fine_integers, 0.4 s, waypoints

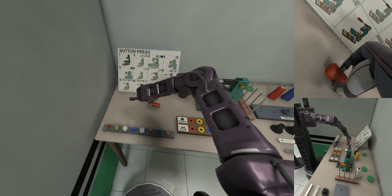R 587 -107 33, -8 -19 -98, 93 -37 0, 11, tips 13 22 104, 13 54 106, 6 36 57, -8 33 51, -18 33 46. Base. Camera 130 -12 602, 66 -9 -75, -14 -99 0
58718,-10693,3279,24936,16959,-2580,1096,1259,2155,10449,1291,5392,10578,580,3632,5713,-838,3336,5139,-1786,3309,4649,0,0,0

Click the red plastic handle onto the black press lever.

59463,-15214,9511,24287,17842,-2538,0,1348,3457,10143,1470,4146,10221,579,3634,5445,-839,3338,4979,-1789,3410,4424,0,3,0
